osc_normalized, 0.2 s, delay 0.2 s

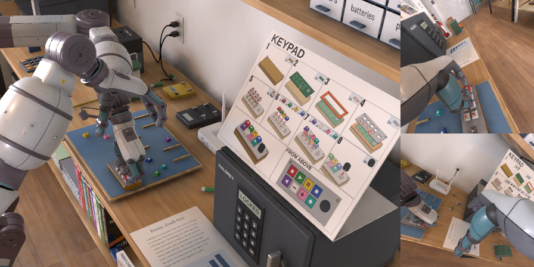R 498 -546 340, 0 0 -100, 100 0 0, 119, tips 21 -14 152, 30 130 154, 6 130 155. L 520 -408 57, -6 1 -100, -25 97 2, 3, tips 24 -40 133, 27 -72 136, 9 -55 82. Camera 243 -1536 1018, 34 75 -57, 92 -40 1

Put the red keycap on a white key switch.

[0.000, 0.000, 0.000, 0.000, 0.000, 0.000, -1.00, 0.000, 0.000, 0.000, 0.000, 0.000, 0.000, 0.000, 0.000, 0.000, -0.002, -0.001, -0.001, 0.000, 0.000, 0.000, 1.00, 0.000, 0.000, 0.000, 0.000, 0.000, 0.000, 0.000, 0.000, 0.000]
